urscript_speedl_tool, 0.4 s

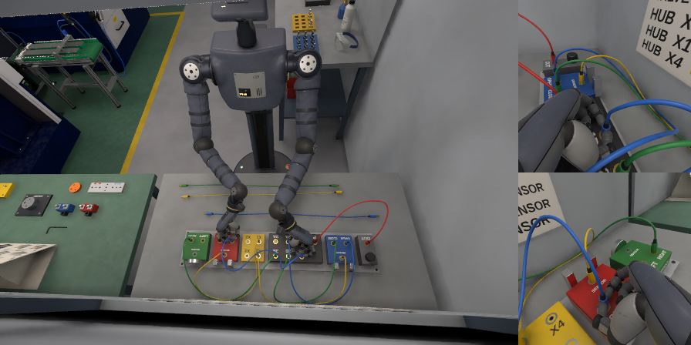R -196 997 226, 24 72 -65, -92 -3 -39, 2, tips 20 35 107, 18 57 108, 7 45 62, -10 43 56, -22 42 51. L 99 986 158, -6 76 -65, -99 3 13, 2, tips 20 -34 107, 19 -57 108, 7 -46 63, -10 -43 56, -22 -42 51. Base. Camera 1053, -7 87 49, 100 8 0

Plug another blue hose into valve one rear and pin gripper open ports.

speedl(in_tool([0.001, 0.000, -0.001, 0.00, 0.00, 0.00]), a=5) # right
rq_move(255) # right
set_thumb([0.003, 0.001, -0.001]) # right
set_index([0.000, 0.000, 0.001]) # right
set_middle([0.000, 0.000, 0.000]) # right
set_ring([0.000, 0.000, 0.000]) # right
set_little([0.000, 0.000, 0.000]) # right
speedl(in_tool([0.000, 0.000, 0.000, 0.00, 0.00, 0.00]), a=5) # left
rq_move(255) # left
set_thumb([-0.002, -0.001, -0.001]) # left
set_index([0.000, 0.000, -0.001]) # left
set_middle([0.000, 0.000, 0.000]) # left
set_ring([0.000, 0.000, 0.000]) # left
set_little([0.000, 0.000, 0.000]) # left
set_base([0.000, 0.000, 0.000])
